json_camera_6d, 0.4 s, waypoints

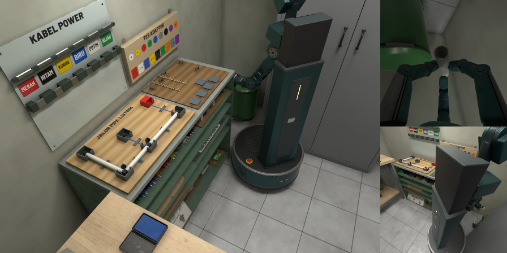R 330 -353 2324, -2 4 100, -76 -65 1, 24, tips 0 -18 152, 15 9 149, -22 13 152. Base. Camera 1823, -6 -73 -68
{"arm": {"position": [0.330, -0.353, 2.324], "rotation": [-0.649, 0.760, -0.047, -0.761, -0.649, 0.011], "gripper": 0.024, "thumb": [0.000, -0.018, 0.152], "index": [0.015, 0.009, 0.149], "middle": [-0.022, 0.013, 0.152]}, "base": [0.000, 0.000, 0.000]}

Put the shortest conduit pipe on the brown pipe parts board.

{"arm": {"position": [0.324, -0.429, 2.253], "rotation": [-0.649, 0.760, -0.047, -0.761, -0.649, 0.010], "gripper": 0.009, "thumb": [0.000, -0.008, 0.148], "index": [0.006, 0.003, 0.144], "middle": [-0.022, 0.013, 0.153]}, "base": [0.000, 0.000, 0.000]}
